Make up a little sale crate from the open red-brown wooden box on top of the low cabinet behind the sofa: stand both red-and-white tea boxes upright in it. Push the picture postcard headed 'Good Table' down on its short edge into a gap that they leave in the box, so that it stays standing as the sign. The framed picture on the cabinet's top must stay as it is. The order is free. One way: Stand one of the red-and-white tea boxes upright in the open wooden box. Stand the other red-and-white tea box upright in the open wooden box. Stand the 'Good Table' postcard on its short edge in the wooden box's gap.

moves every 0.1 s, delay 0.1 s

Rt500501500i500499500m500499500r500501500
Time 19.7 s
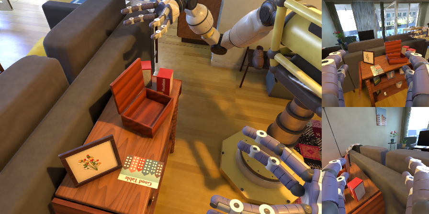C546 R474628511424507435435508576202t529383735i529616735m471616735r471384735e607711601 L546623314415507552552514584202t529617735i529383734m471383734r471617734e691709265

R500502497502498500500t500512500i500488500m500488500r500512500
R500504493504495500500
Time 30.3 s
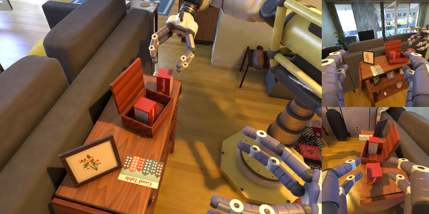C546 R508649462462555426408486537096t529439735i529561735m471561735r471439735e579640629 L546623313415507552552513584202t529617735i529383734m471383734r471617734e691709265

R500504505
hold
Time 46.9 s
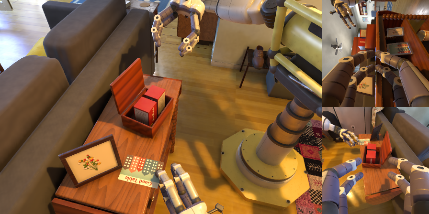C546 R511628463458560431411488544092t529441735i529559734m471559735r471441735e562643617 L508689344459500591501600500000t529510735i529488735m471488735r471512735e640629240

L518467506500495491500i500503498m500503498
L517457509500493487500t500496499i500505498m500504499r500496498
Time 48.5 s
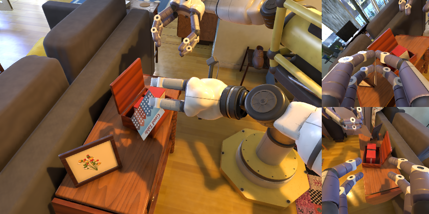C546 R511628463458560432411488544092t529441735i529559734m471559735r471441735e561643617 L498621384426541553567554552000t529509735i529487734m471489734r471512734e639573249

L483470538511484486500i500503499e466472539
L483478536511484486500
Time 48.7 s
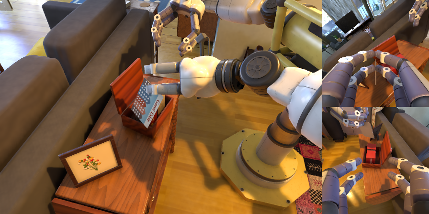C546 R511627463458560432411488544092t529441735i529559734m471559735r471441735e562643617 L495614392425546548566541563000t529509735i529487734m471489734r471512734e632565257

L482485536512484486500
L484493535512485486500
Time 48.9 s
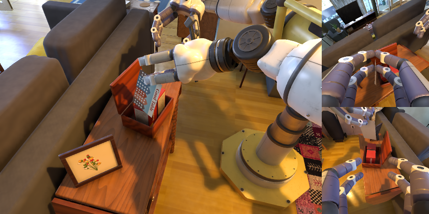C546 R510628463458560432411488544092t529441735i529559734m471559735r471441735e562643617 L492611398425550544563531571000t529509735i529487735m471489734r471512734e625559266

L485502532511486486500e471491538
L488506528510488488500t500498499e476493533
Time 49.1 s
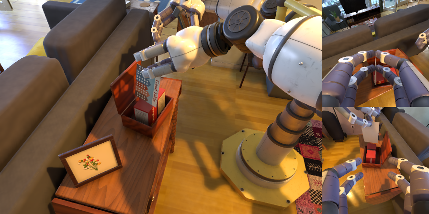C546 R511628463458560432411488544092t529441735i529559734m471559735r471441735e562643617 L488610407427556539555514582000t529509735i529487735m471489734r471512734e618557275

L492506521507491492500
L496505511504495496500
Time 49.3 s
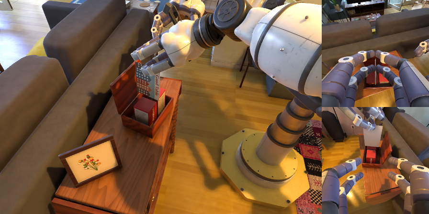C546 R511628463458560432411488544092t529441735i529559734m471559735r471441735e562643617 L486611412430561537548504587000t529509735i529487735m471489734r471512734e612555283

L499503504502498499500
Lt500499499
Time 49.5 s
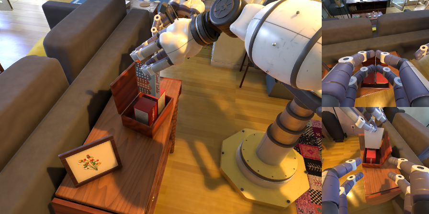C546 R511628463458560431411488544092t529441735i529559734m471559735r471441735e562642617 L485613414430562536546500589000t529509735i529487735m471489734r471512734e610555286

hold
hold
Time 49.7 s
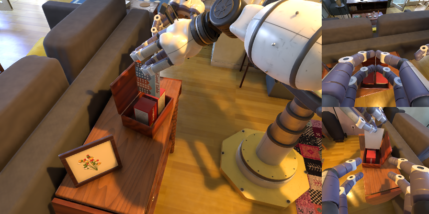C546 R511628463458560431411488544092t529441735i529559734m471559735r471441735e562642617 L485613414430562535545500589000t529509735i529487735m471489734r471512734e610555286

Lt500498499
hold
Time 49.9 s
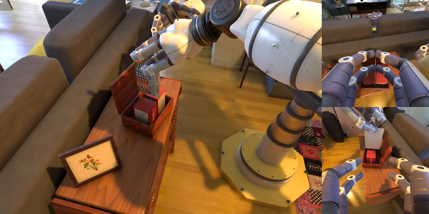C546 R511628463458560431411488544092t529441735i529559734m471559735r471441735e562642617 L485613414430561536545500589000t529510734i529487735m471489734r471512734e610555286

L499501500
L499507499
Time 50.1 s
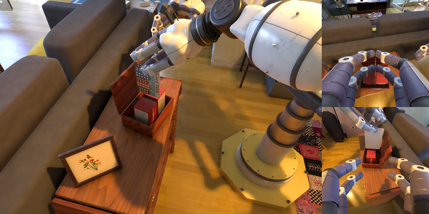C546 R511628463458560431411488544092t529441735i529559734m471559735r471441735e562642617 L485613414430561536546500589000t529510734i529487735m471489734r471512734e610555286

L498514499501500500500
L499517499
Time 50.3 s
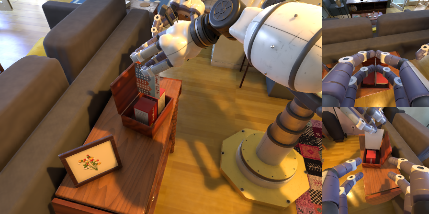C546 R511628463458560431411488544092t529441735i529559734m471559735r471441735e562642617 L485615414430561536546500589000t529510734i529487735m471489734r471512734e609555286

L500519500
L500522500
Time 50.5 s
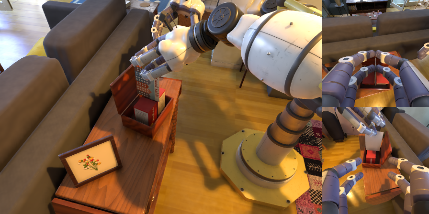C546 R511628463458560431411488544092t529441735i529559734m471559735r471441735e562642617 L485618414430561536546500589000t529510734i529487735m471489734r471512734e609558285

L500527500e495509500
L500531500e494510500
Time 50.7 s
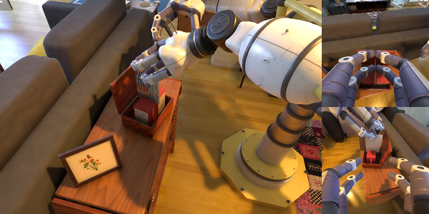C546 R511627463458560431411488544092t529441735i529559734m471559735r471441735e562642617 L485624414430561536546500589000t529510734i529487735m471489734r471512734e608560285

L501530501
L500530500
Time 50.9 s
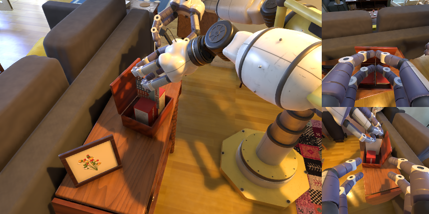C546 R511628463458560431411488544092t529441735i529559734m471559735r471441735e562643617 L485629414430561536546500589000t529510734i529487735m471489734r471512734e606562285

L500528500
L500521500
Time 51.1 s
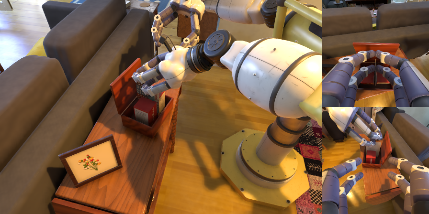C546 R511627463458560431411488544092t529441735i529559734m471559735r471441735e562642617 L485635414429561536546500589000t529510734i529487735m471489734r471512734e605566284

L501513500
L501510499
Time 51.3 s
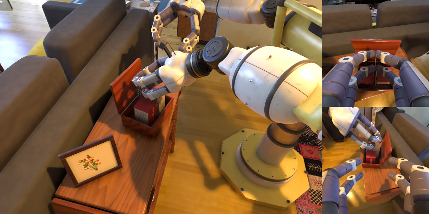C546 R511628463458560431411488544092t529441735i529559734m471559735r471441735e562642617 L485641414429561536546500589000t529510734i529487735m471489734r471512734e603569284

L500509500e499501501
L499505500
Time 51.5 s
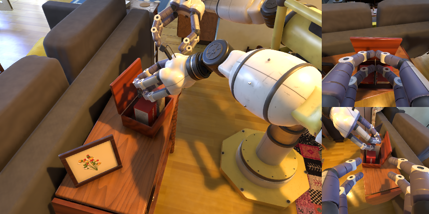C546 R511628463458560431411488544092t529441735i529559734m471559735r471441735e562642617 L485643414430561536546500589000t529510734i529487735m471489734r471512734e603570283

hold
hold
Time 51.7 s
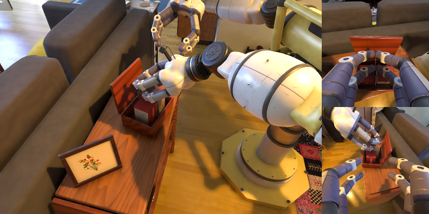C546 R511628463458560431411488544092t529441735i529559734m471559735r471441735e562643617 L485644414429561536546500589000t529510734i529487735m471489734r471512734e603570284

hold
hold
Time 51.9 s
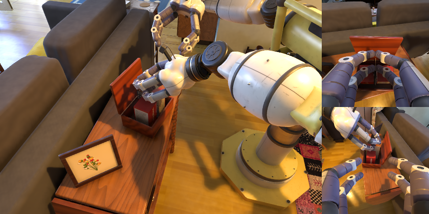C546 R511627463458560431411488544092t529441735i529559734m471559735r471441735e562643617 L485644414430561536546500589000t529510734i529487735m471489734r471512734e603570284

Li500502499m500502499
Lt500505500i500496500m500496500r500503500
